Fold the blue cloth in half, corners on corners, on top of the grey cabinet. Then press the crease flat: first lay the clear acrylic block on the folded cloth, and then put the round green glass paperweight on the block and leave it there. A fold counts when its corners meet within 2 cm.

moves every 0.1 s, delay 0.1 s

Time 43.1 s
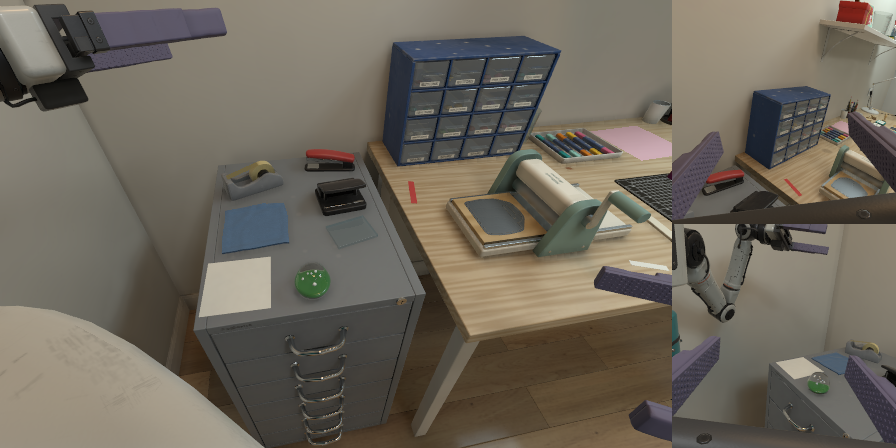C542 R562563286408507538539506592128e600595199 L460522359564507576574468441128e400588289

hold
L499507504499499501500
L498519511496496502493
L497531517494494504500
L496540520493492506485
L494546522491491506500
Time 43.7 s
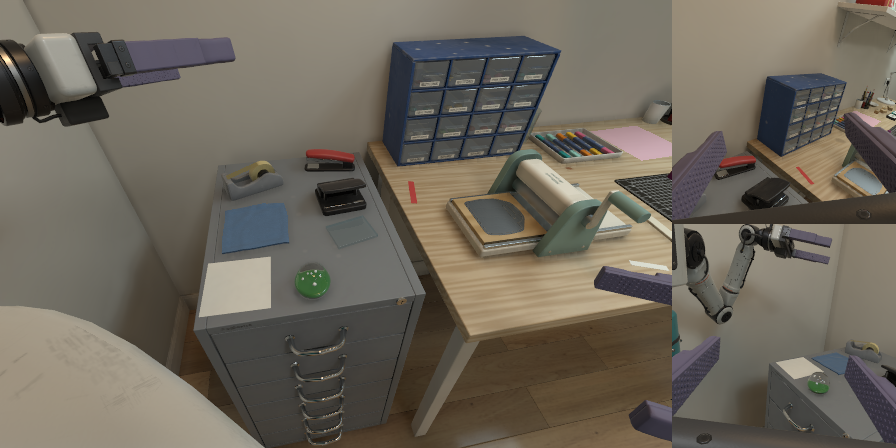C542 R562563286408507538539506592128e600595199 L459535366557517580580468450106e400591284

L492548522490491506485
L490550521490490507500
L490551519490489508483
L488551517490489508500
L486552515489489507483e496499495
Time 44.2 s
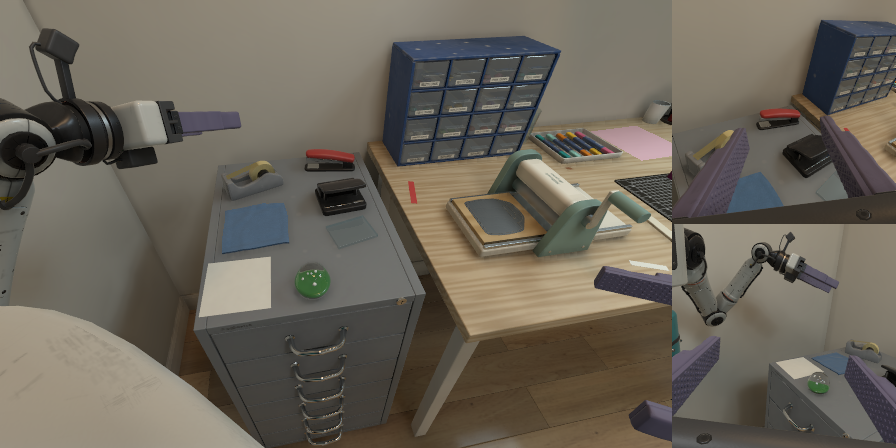C542 R562563286408507538539506592128e600595199 L454563377537539584592472472074e400593279

L486552512488489507500e496498497
L485552510488489508490e499498501
L484550508489488508500e500499503
L483549505489488508500
L484547503488489509500
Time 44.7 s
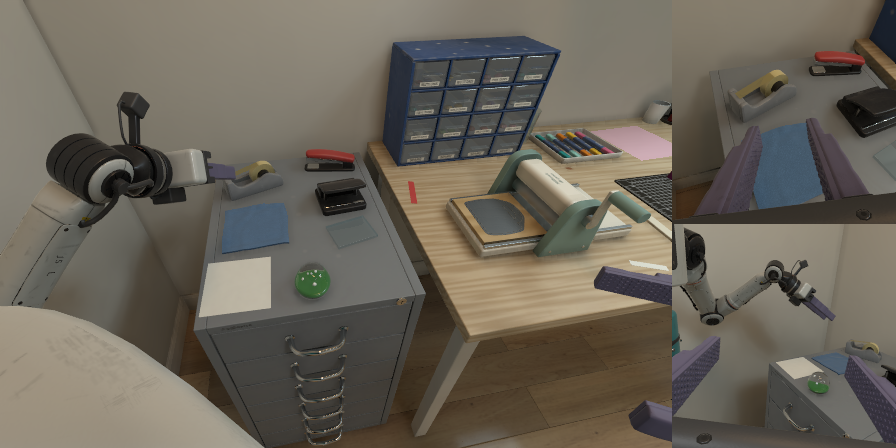C542 R562563286408507538539506592128e600595199 L445592383512560579599483499046e399592279

L485544501488488508500
L486540499488488508500
L487536498489489508500e497489518
L490525499492492506500e493485515
L495511499e496492507
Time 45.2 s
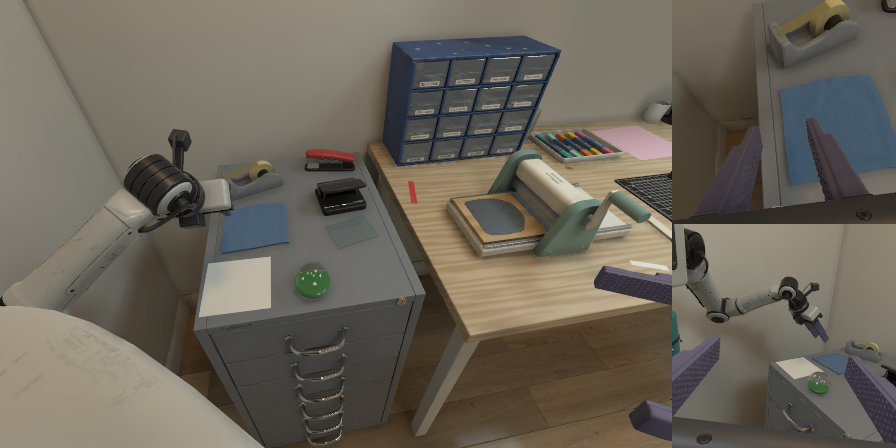C542 R562563286408507538539506592128e600595199 L438612383487575565598500521046e399588287

hold
hold
L500500502500500500480
L500506510500500498500e497494504
L499513518500500496500e495490507
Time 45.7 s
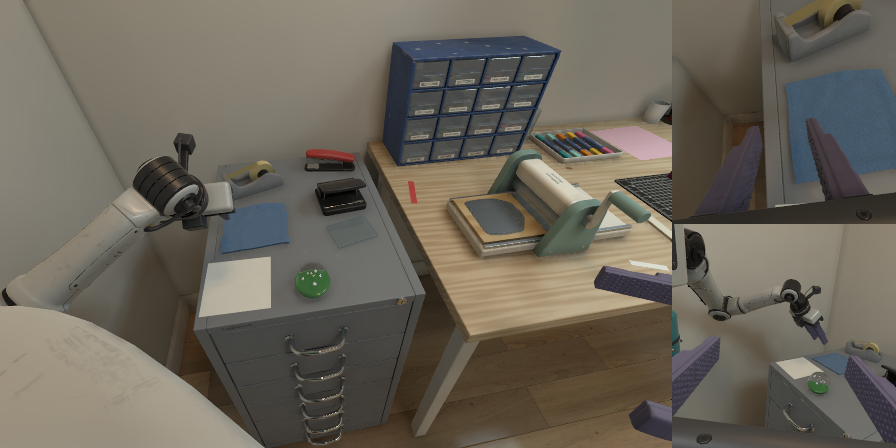C542 R562563286408507538539506592128e600595199 L437614385487575564598499521046e398587288

L498518520500499496500e499496505
L498520519501499496500e504503502
L499520514501500497500
L500519507
L500516503501500499500
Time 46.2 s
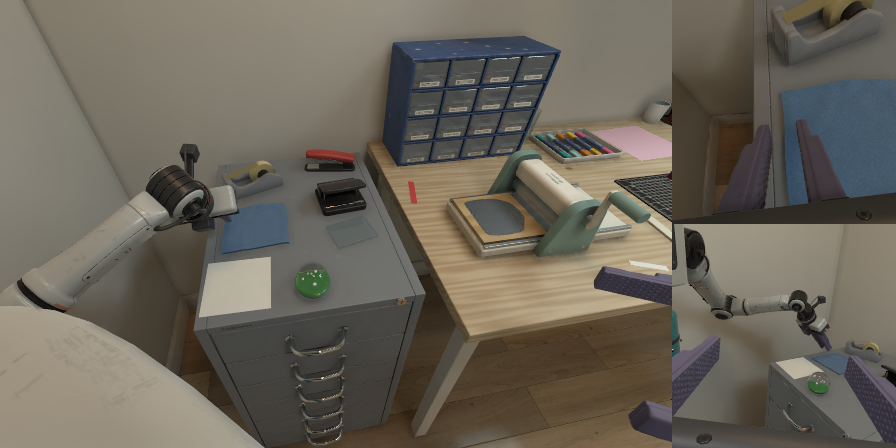C542 R562563286408507538539506592128e600595199 L436625393490576564597494522026e399587290

L500515501
L500512500
L500507500500500500491
L501504500
L502503500500500500483
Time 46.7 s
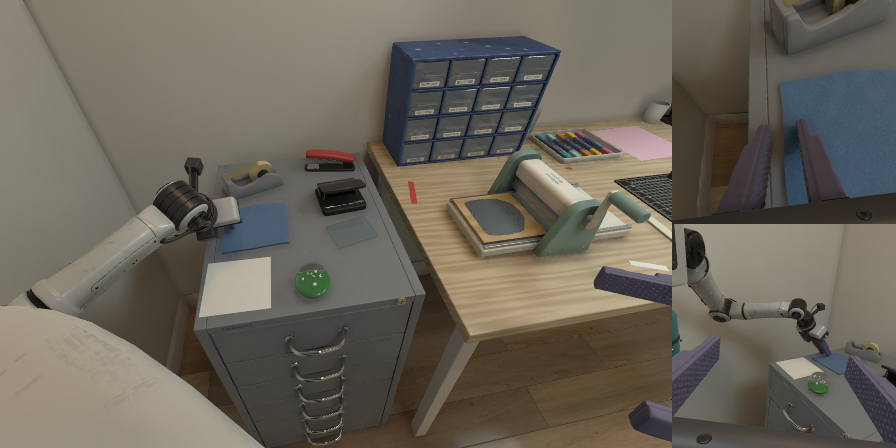C542 R562563286408507538539506592128e600595199 L437630393491575565597493522026e400589289

L503502500
L503503500499500500495
L503503500
L503503500
hold
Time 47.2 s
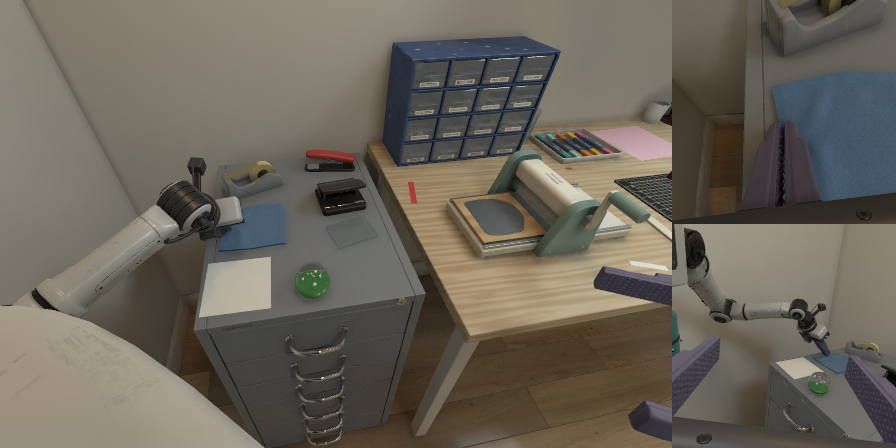C542 R562563286408507538539506592128e600595199 L438629394491575565597493522003e401589289

hold
L500503499499500500490
hold
L501502499
L503494499499501500500
L505485500499501501500
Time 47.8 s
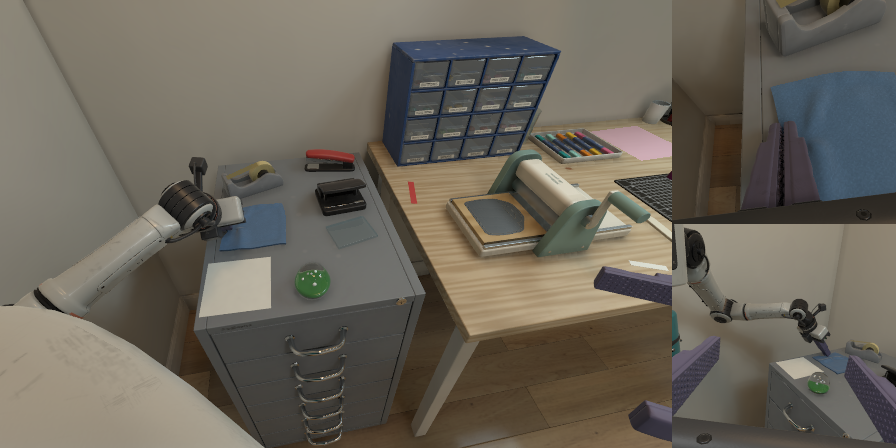C542 R562563286408507538539506592128e600595199 L438629394491575565597493522002e401589290

L509476502500501501500
L515474503500502501500
L521477504500502501500e501485522
L526483504500502502500e503483525
L528489505499502502500e507486525
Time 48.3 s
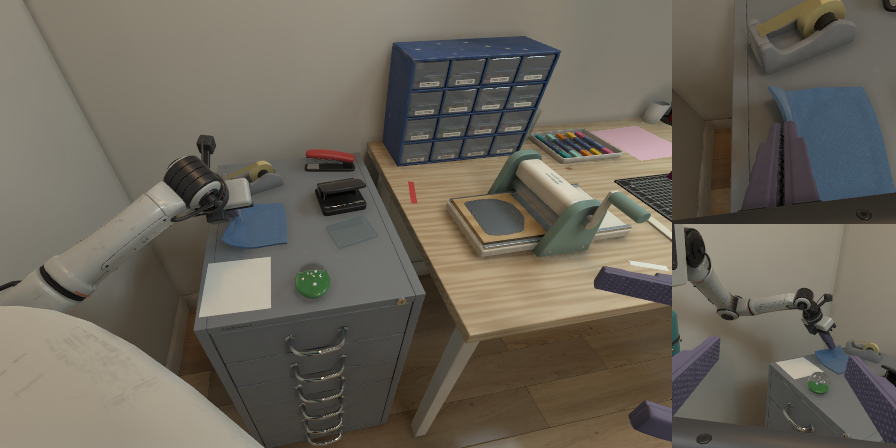C542 R562563286408507538539506592128e600595199 L447617395490575565598496519002e403583300

L530496505499502501500e512492522
L530502505500502500500e514495518
L530508504500503500500e516499515
L527514504500503501500e514499513
L522518504500502501500e513500510
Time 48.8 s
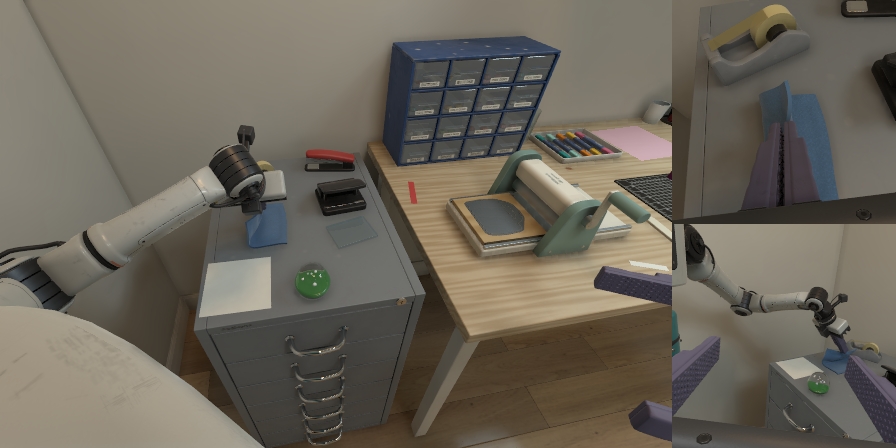C542 R562563286408507538539506592128e600595199 L463618397491576565599498516002e411581310

L516517503500502501500e509500507
L510515502e504498505
L505509501e501497503
hold
hold
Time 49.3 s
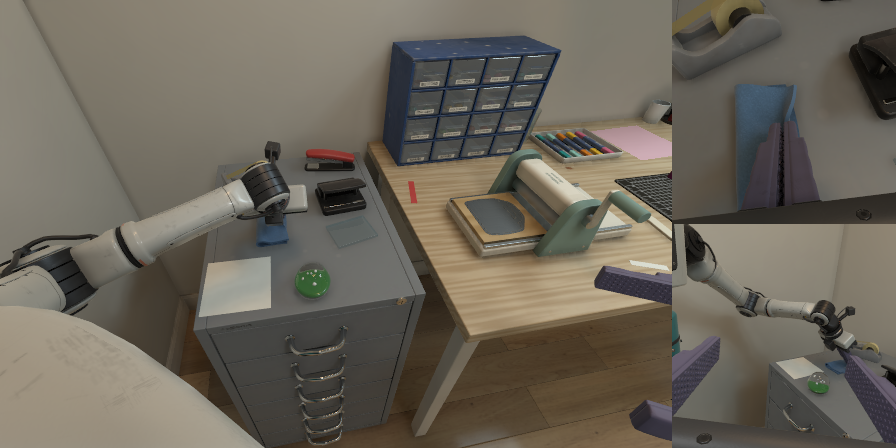C542 R562563286408507538539506592128e600595199 L469625398491576565599500514002e413580312

hold
L499500500
L497500500500500500523
hold
hold
hold
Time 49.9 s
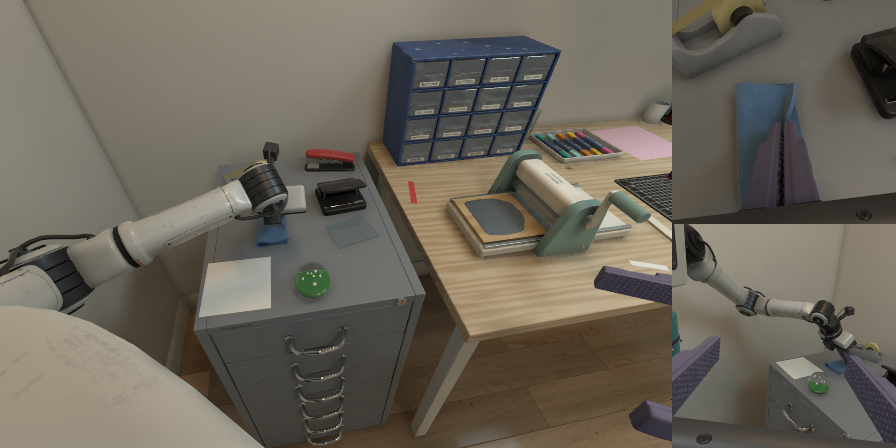C542 R562563286408507538539506592128e600595199 L468625398491576565599500514002e413580312

hold
hold
hold
hold
L503487501
L506474503500501500500
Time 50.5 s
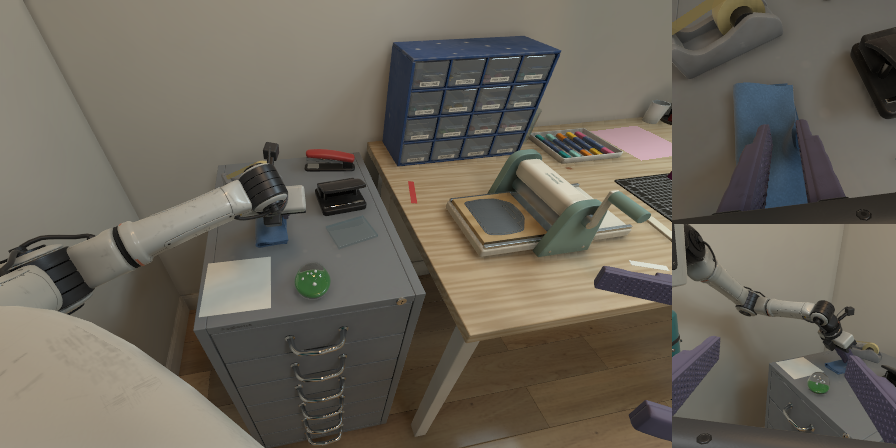C542 R562563286408507538539506592128e600595199 L469625398491576565599500514025e413579313

L509469504500508500500
L512471503500515500513
L514472503500518500500
L517472502500519500529
L520474500500519500500
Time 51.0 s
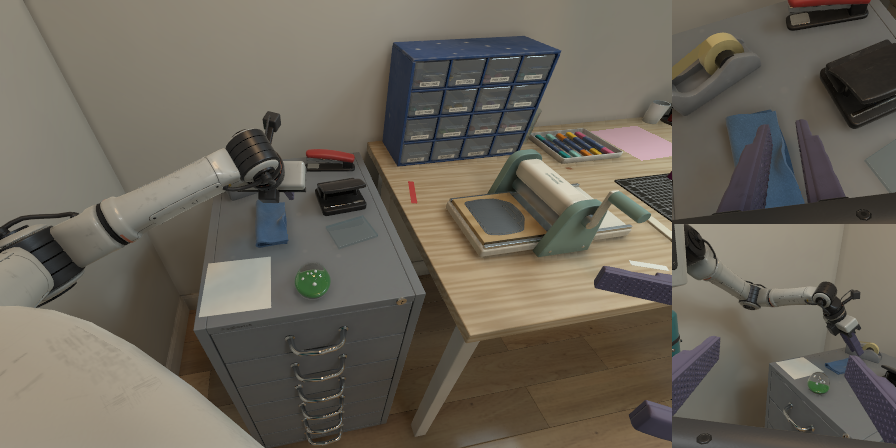C542 R562563286408507538539506592128e600595199 L475608400506576565600500491025e409571316

L523478497500519499537
L527485495501519499500
L531492493501519500515
L533498492500519500500
L533501493500519499516
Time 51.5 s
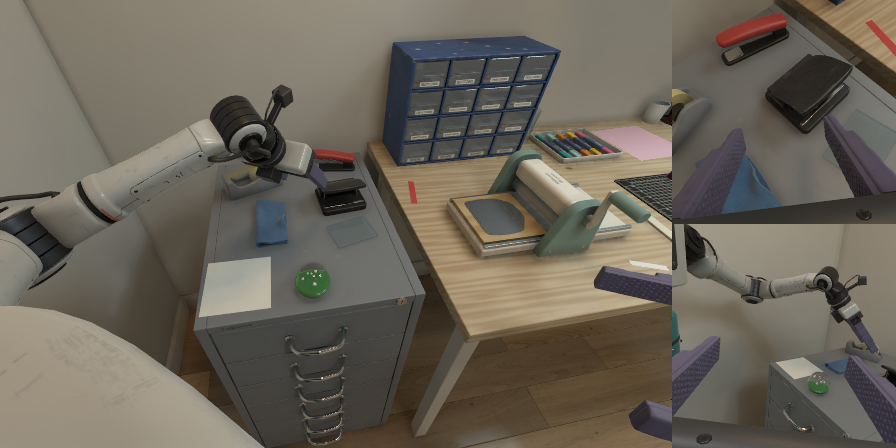C542 R562563286408507538539506592128e600595199 L490599398529575559590500456086e410569318

L532504493500519499500
L532507493500518499500
L529512493500518500500
L526518494500519500500
L521522495501519499500
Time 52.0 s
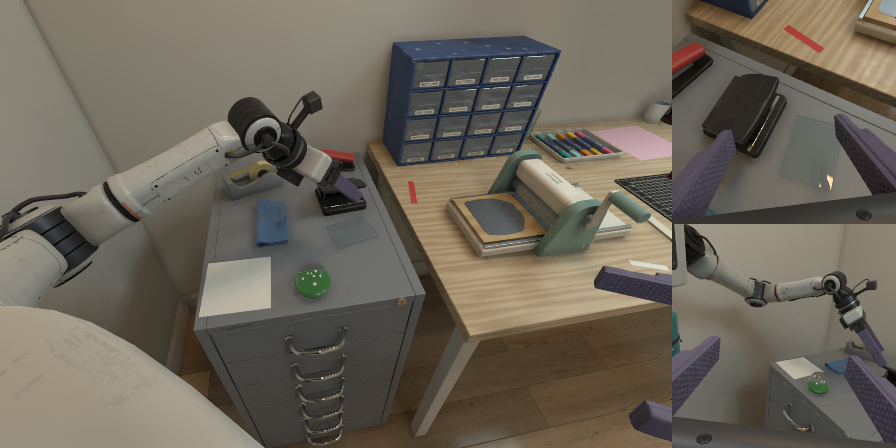C542 R562563286408507538539506592128e600595199 L507604394548575545568500427102e416572320

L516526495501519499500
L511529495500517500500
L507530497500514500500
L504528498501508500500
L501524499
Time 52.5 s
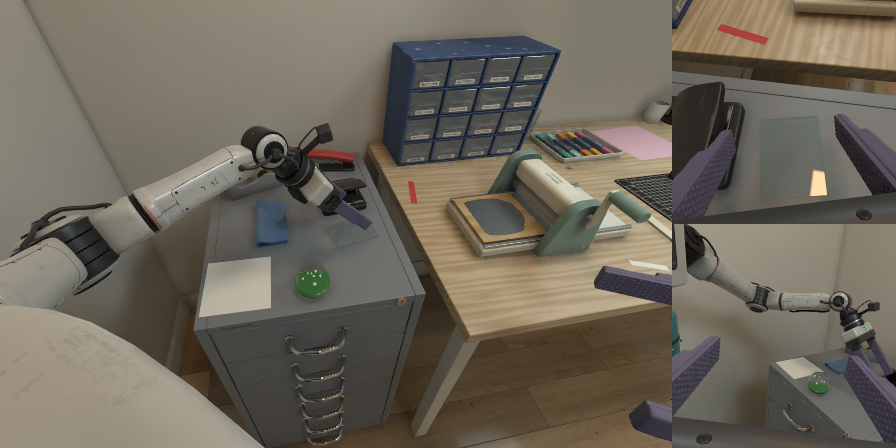C542 R562563286408507538539506592128e600595199 L514619392560574528543500410102e420576319

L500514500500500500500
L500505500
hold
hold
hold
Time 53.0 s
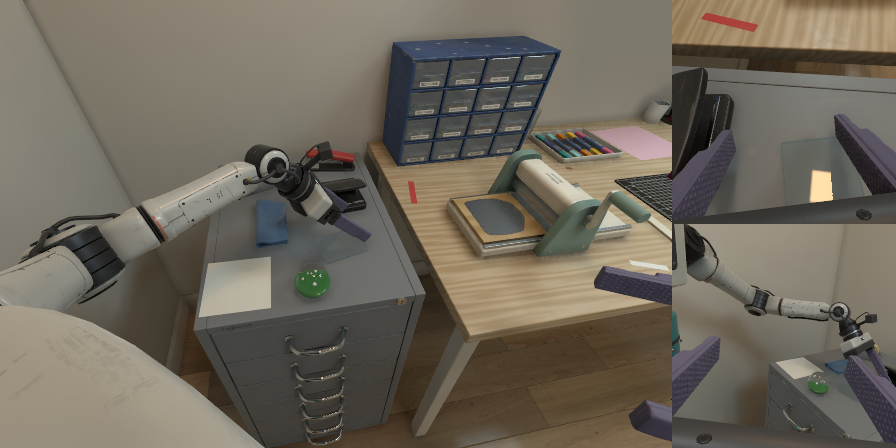C542 R562563286408507538539506592128e600595199 L514624391561574528542500409102e421577319

hold
L494497489
L488494478499500501500
L485497472499500502500
L485502471
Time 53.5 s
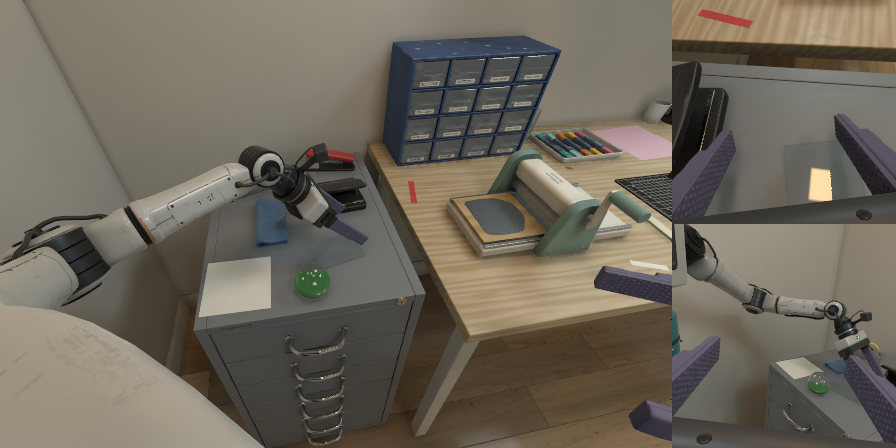C542 R562563286408507538539506592128e600595199 L510623383559575528542500409102e413575316

L487508476499501501500
L490513483
L495515491
L499514497
L500508500
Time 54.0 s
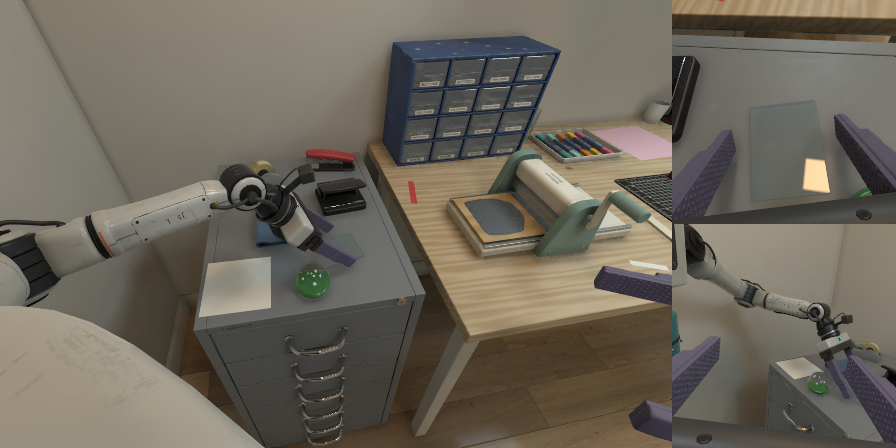C542 R562563286408507538539506592128e600595199 L505628375559576527542500409102e406574311

hold
L500500500
hold
L500500500500500500460
L500500500500500500460
L500500500500500500460
hold
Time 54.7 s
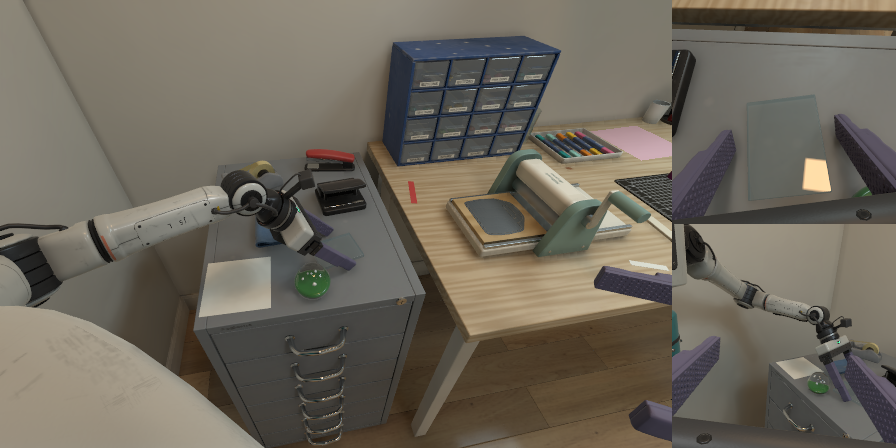C542 R562563286408507538539506592128e600595199 L505630375559576527542500409087e406574311

L500500500500500500460
L500500500500500500490
L500498500500499500490
L499488501500499500490
L497478502500498500500
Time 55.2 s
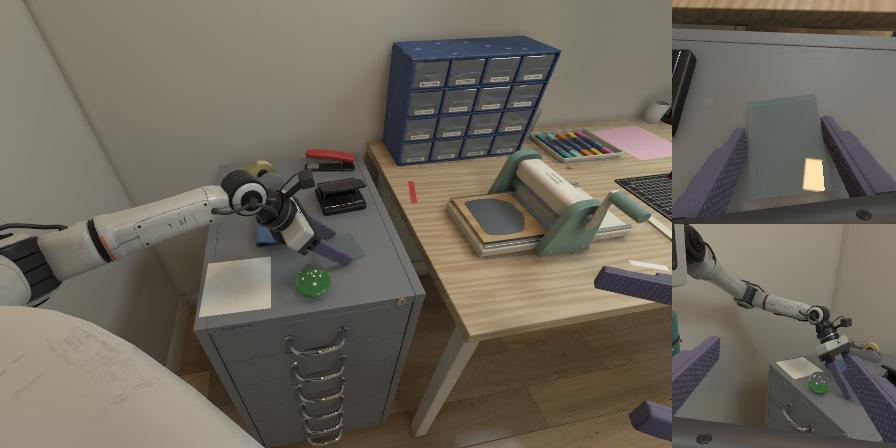C542 R562563286408507538539506592128e600595199 L505628375559576527542500409075e406573312

L494476504500491500500
L492480506500485500500
L489482509500483500500
L486484510500482500500
L483487511500482500500
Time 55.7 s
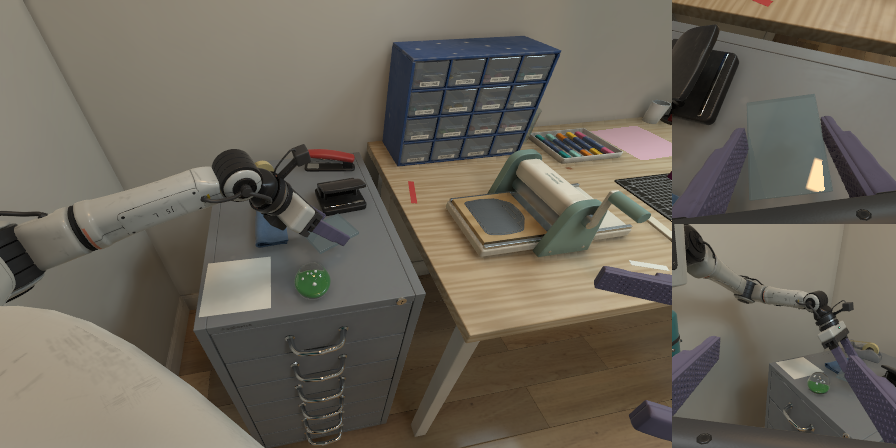C542 R562563286408507538539506592128e600595199 L500617379549576542565500424075e403569312

L481489512500482500500
L480492512500482500500
L480494512500482500500
L479496512500482500500
L479498513500482500500
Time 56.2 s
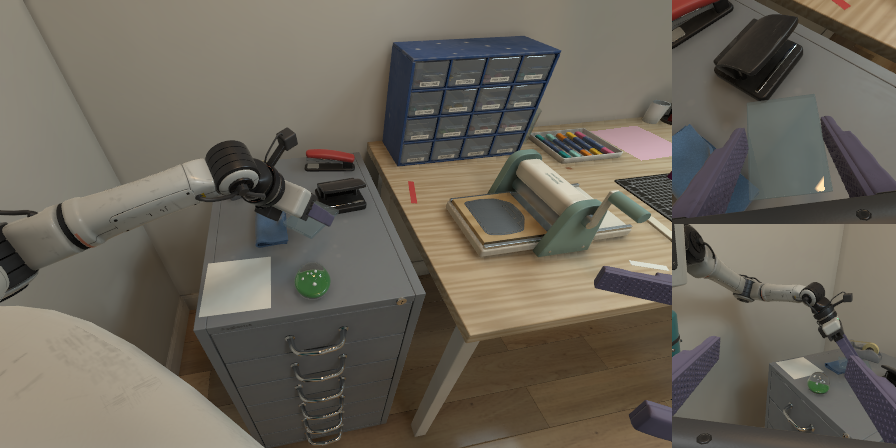C542 R562563286408507538539506592128e600595199 L489612386532576556587500450075e402569311

L479499512500482500500
L479500512500482500500
L478501512500482501500
L478501512500482501500
L479502511500482500500
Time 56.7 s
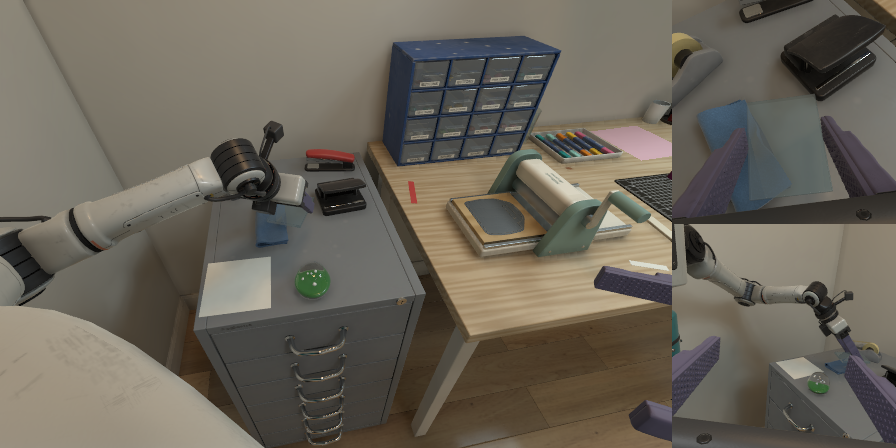C542 R562563286408507538539506592128e600595199 L477613393511576563599500483075e406573312

L478503510500482500500
L478505510500482500500
L479506510501483501500
L483511508500487501500
L487514506500491500500
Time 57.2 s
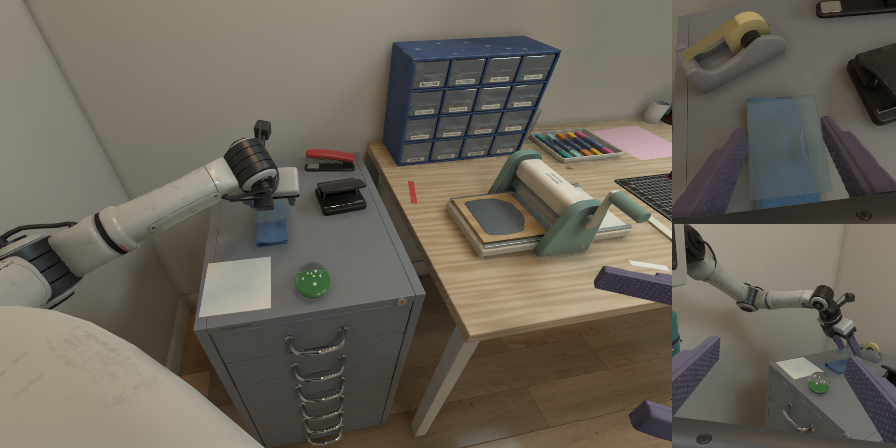C542 R562563286408507538539506592128e600595199 L464617399489577563599500517075e411577313

L493509503500495500500
hold
hold
hold
L500500500
L500505500
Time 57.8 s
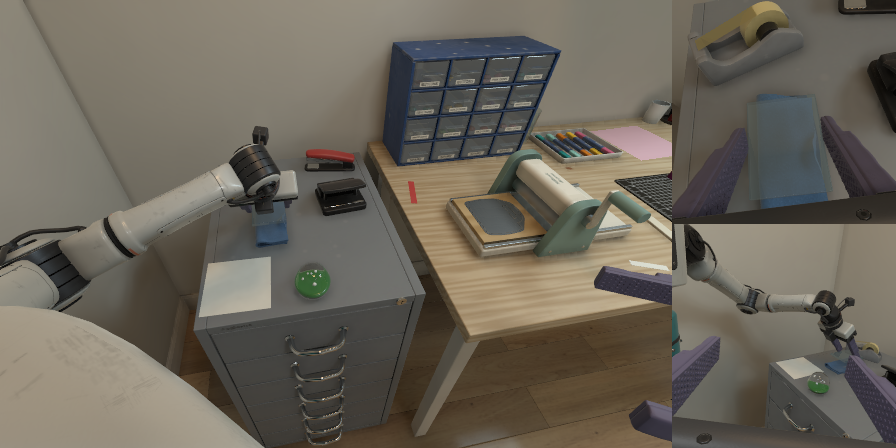C542 R562563286408507538539506592128e600595199 L463619399487577563598500519075e412578313

L500515500
L500520500
L500516500
L500510500
L500506500
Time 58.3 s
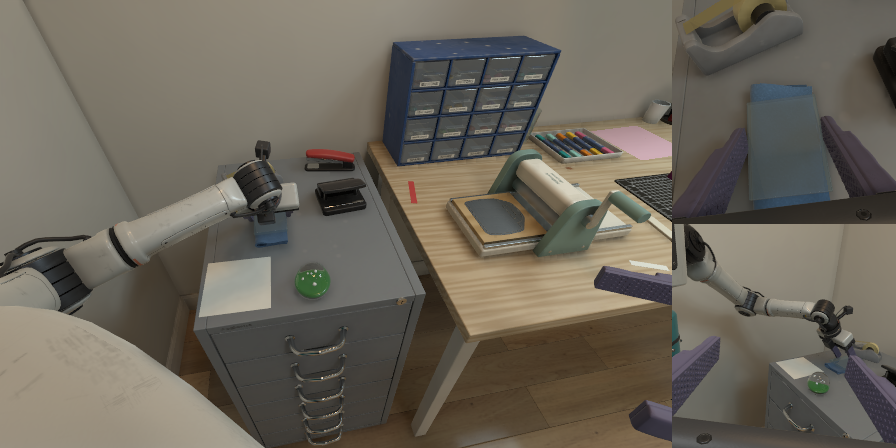C542 R562563286408507538539506592128e600595199 L463626399487577563598500519075e412580311

L500504500
L500502500
L500502500500500500527
hold
hold
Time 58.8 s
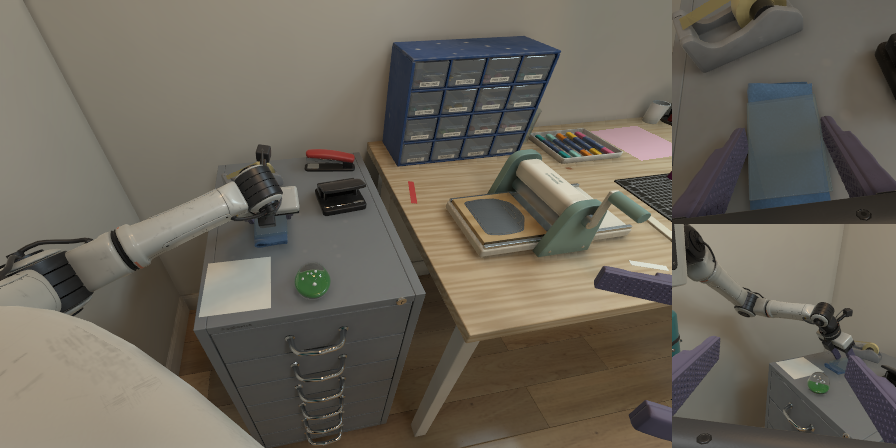C542 R562563286408507538539506592128e600595199 L463628400487576563598500519075e412581311

hold
hold
hold
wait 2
L500488499
L501475497
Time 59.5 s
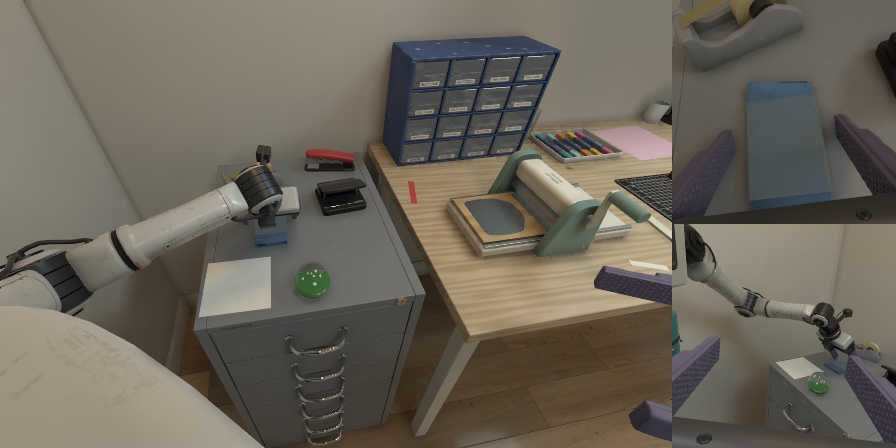C542 R562563286408507538539506592128e600595199 L463627399487577563598500519102e412580311

L503468494500504500500
L505467490500509500500
L508469483499514500500
L511473477499517500500
L513480472499517500500e475474494
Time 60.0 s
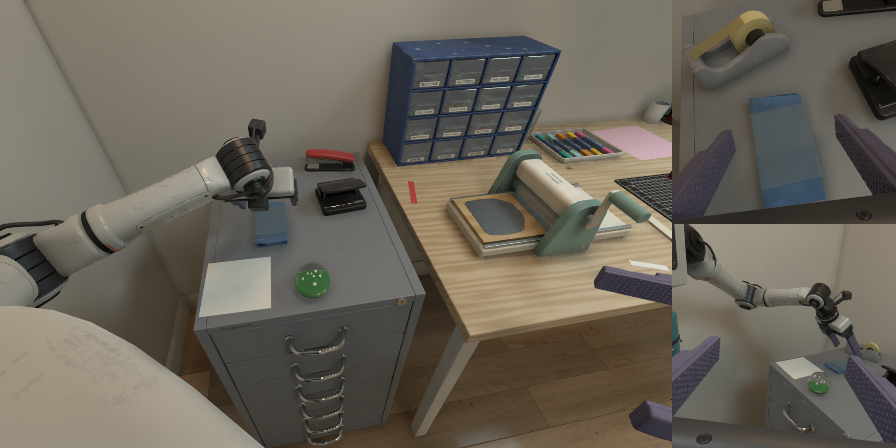C542 R562563286408507538539506592128e600595199 L466610393498577564600500503102e403571311

L514487469499517501500
L514492467499518501500
L515496465498518500500
L515500464498517500500
L514502465499517500500
